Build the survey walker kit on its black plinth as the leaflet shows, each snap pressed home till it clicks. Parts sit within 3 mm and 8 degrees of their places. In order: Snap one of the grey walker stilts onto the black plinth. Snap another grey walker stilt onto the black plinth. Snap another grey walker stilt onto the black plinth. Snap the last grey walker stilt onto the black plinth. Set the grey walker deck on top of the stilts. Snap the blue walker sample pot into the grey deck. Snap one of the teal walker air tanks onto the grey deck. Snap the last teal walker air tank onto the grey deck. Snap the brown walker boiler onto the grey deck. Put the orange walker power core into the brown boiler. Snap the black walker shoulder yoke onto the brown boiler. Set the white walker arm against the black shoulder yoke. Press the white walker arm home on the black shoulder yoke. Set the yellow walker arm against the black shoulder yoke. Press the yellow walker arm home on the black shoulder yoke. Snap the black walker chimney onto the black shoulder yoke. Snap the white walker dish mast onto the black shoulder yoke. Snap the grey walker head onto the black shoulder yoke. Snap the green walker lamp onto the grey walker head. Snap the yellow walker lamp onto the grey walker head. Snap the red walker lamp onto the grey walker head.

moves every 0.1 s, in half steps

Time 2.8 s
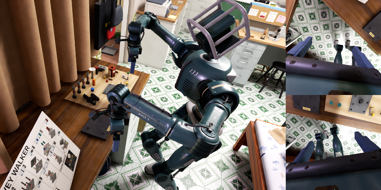C538 R504650492501600500482500598110e526606567 L499663377500600500482500598110e566620351

B529505565
B527504557
B523503549
B518502539
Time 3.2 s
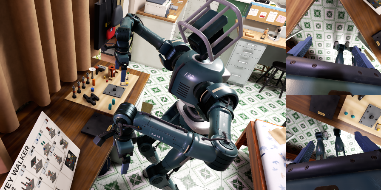C538 R492650471501600501466500594110e500606547 L506663356500600500466500594110e578620342

B512501528
B507501516
hold
hold
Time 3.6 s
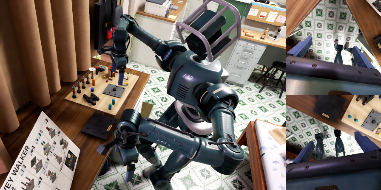C538 R490650466501600501462500593110e492606540 L509663351500600500462500592110e582620339

hold
hold
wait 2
R501500498
R505502497498504496500
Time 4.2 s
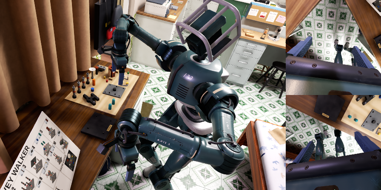C538 R491650466501600500462500593110e493606540 L509663352500600500462500592110e582620339

R513504493493508489500
R519506489489514486500
R525506484486520479500
R532504480483524473500e502512517
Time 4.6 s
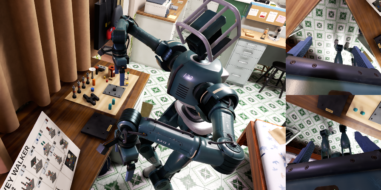C538 R494651463511599493472510596110e492608541 L509663352500600500462500592110e582620339

R539498475481530466500e502514522
R544492471479536460500e501520524
R545486467478542451500e503522525
R545476464480548442500
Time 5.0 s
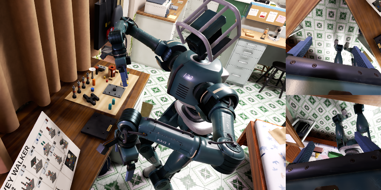C538 R503649457534590472504529596110e493612546 L509663352500600500462500593110e582620339

R540462460480554435500
R530448460482560427500
R517438463486562419500
R499426463489566409500
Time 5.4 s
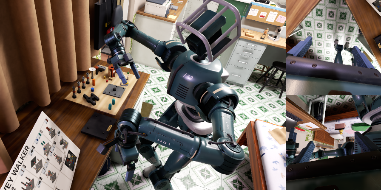C538 R510637448556554437565518574110e495621555 L509663352500600500462500592110e582620339

R477420468491568400500e519530543
R450416475493568391500
R423420487494566380500
R396432501495564373500
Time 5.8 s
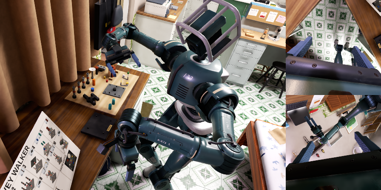C538 R500621443546512412584463539110e498626562 L509663352500600500462500592110e582620339

R371450519496564365500
R355474537492562360500
R344506557489558355500
R343540574487556351500
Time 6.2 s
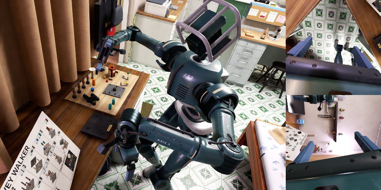C538 R465617453488483402507401516110e508633574 L509663352500600500462500592110e582620339

R352572591481556351500
R372604608478558352500
R399630619474560353500
R431648627473564355500
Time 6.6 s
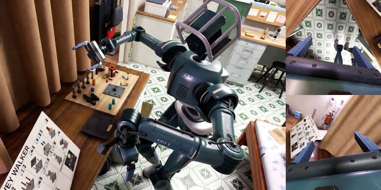C538 R442637473444505417432440542110e515635581 L509663352500600500462500592110e582620339

R467658630474566363500
R499646628478568377500
R521624620489564393500
R533592609499556415500
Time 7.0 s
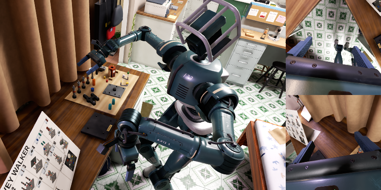C538 R440668501436553445443515581110e525635587 L509663352500600500462500592110e582620339

R538566603507550431500
R540542594513542446500
R542528588515536453500
R546516580515532459500
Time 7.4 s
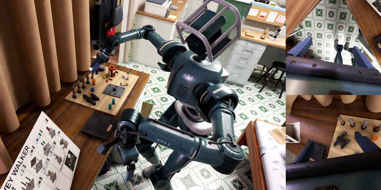C538 R450679522452582469483526595110e531633590 L509663352500600500462500592110e582620339

R549508573516530461500
R551504567516526464500
R552500560514524467500
R548494555511522470500
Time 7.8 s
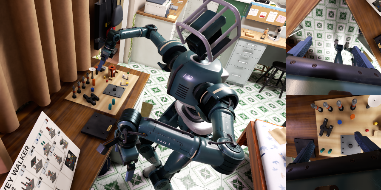C538 R461680536472595486509517598110e535632591 L509663352500600500462500592110e582620339

R546492548510518472500
R544490541510516475500
R542490534510514478500
R536490529508510481500
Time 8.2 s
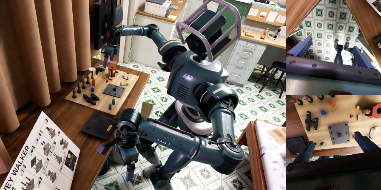C538 R472678546490599496524507597110e537631592 L509663352500600500462500592110e582620339

R530492524505508484500
R523494519506508487500
R518494512505506491500
R512496507
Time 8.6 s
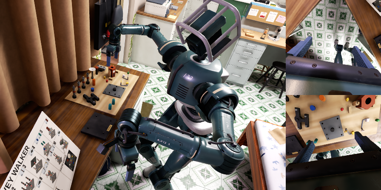C538 R477677550500600500530500595110e538631592 L509663352500600500462500592110e582620339

R506498505501500498500
hold
hold
R495502496
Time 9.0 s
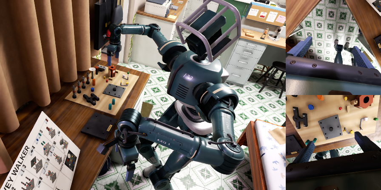C538 R478676550500600500530500595110e539631593 L509663352500600500462500592110e582620339

R477510484
R457522470500500500460
R434534457500500500460
R420542446500500500460
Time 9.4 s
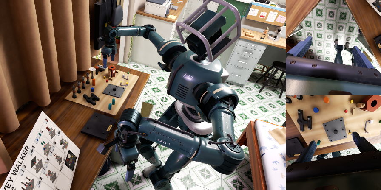C538 R469681545500600500530499595095e529633589 L509663352500600500462500592110e582620339

R412544440500500500460e409524450
R410544440500500500460e413518442
R411542441499500502460e421522436
R410544440499500502464e426526430
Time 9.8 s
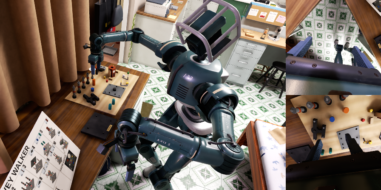C538 R450690532501600500530499595059e510638576 L509663351500600500462500592110e582620339

R411546441e429522422
R411544441
R416542442
R422540447
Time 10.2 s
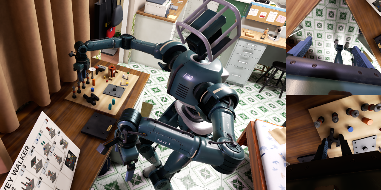C538 R432700519501600500530499595032e495643557 L509663352500600500462500592110e582620339

R437530460
R454522471
R474510484
hold
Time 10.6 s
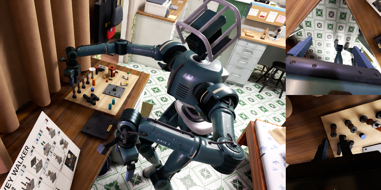C538 R422705512501600500530499595032e489645544 L509663351500600500462500592110e582620339

hold
hold
hold
hold
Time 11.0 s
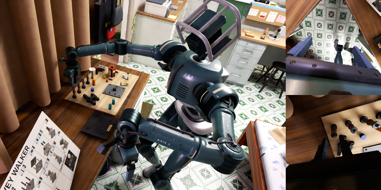C538 R422705513500600500530500595032e489645544 L509663352500600500462500592110e582620339

R497522503
R498542506
R497558503502500501500
R499562502
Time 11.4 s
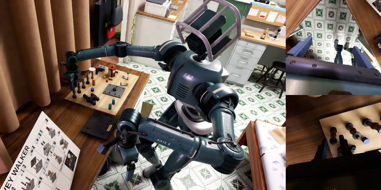C538 R421714513500600501530499595032e490648543 L509663352500600500462500592110e582620339

R498554499
R498540499
R501522498
hold
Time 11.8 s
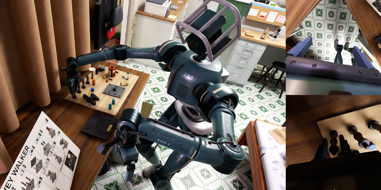C538 R421721513500600501530499595032e490653540 L509663352500600500462500592110e582620339

hold
R499500502500500500468
hold
hold
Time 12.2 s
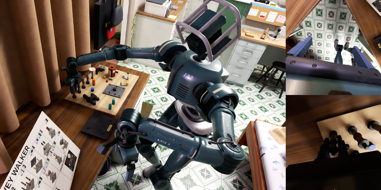C538 R421721513500600501530499595020e490653540 L509663352500600500462500592110e582620339

hold
hold
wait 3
R501474498
R505448494e498470519
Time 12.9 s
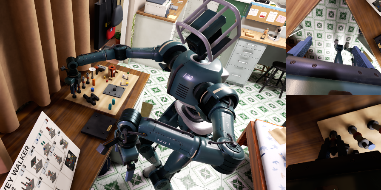C538 R421720513500600501530499595019e490652541 L509663352500600500462500592110e582620339

R524444470
R547460445
R560476425
R565492419
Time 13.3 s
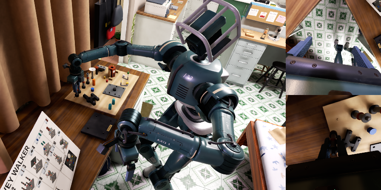C538 R430710503499600501530499595019e491648546 L509663352500600500462500592110e582620339

R569502414
R568502413
R568500413e493506477
R569500414e493504474
